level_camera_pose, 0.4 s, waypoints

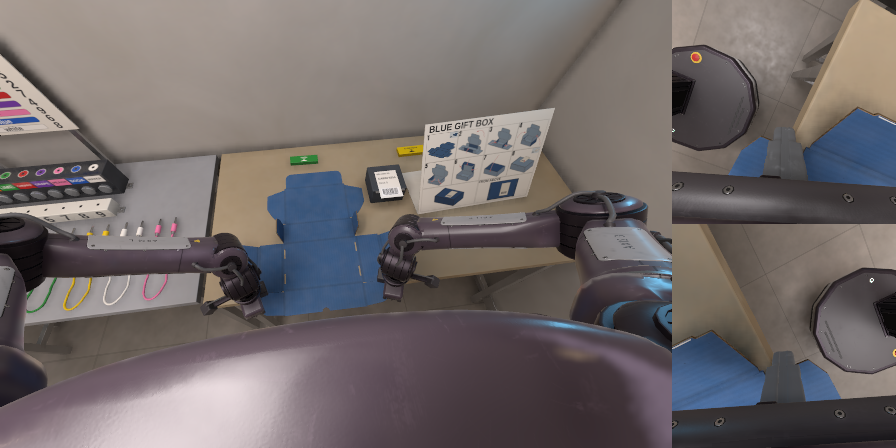R 168 747 211, 14 99 2, -23 5 -97, 0. L -233 747 163, -13 99 -2, -45 -4 89, 0. Base. Camera 774, 0 87 49, 100 0 0
R542687303514599502477505403000 L442687291487599498455496589000 B500500500

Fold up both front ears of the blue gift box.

R540682302510599502482504402000 L443682291490599499461497592000
